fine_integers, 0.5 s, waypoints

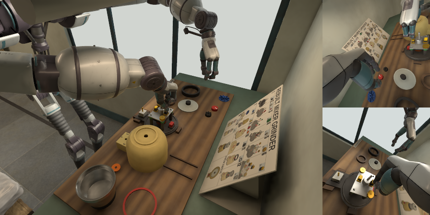R 727 36 138, 1 0 -100, 15 99 0, 0, tips 16 55 148, 25 63 153, 9 55 82. L 808 307 197, -1 1 -100, -72 70 1, 27, tips 21 -34 153, 34 -81 155, 9 -82 154. Base. Camera 1026 -508 629, -40 67 -62, 87 50 -2
72730,3557,13758,2340,31259,17,0,1568,5533,14770,2542,6290,15324,868,5534,8169,80825,30690,19682,12236,-28909,-201,2726,2112,-3405,15289,3367,-8137,15485,877,-8204,15403,0,0,0

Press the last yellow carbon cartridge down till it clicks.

72729,3557,14058,2341,31260,18,99,1896,4077,15100,2735,7049,15621,868,5434,9269,80819,30661,19619,12234,-28905,-209,2727,2069,-3362,15373,3361,-8182,15441,877,-8161,15399,-4,-7,-2
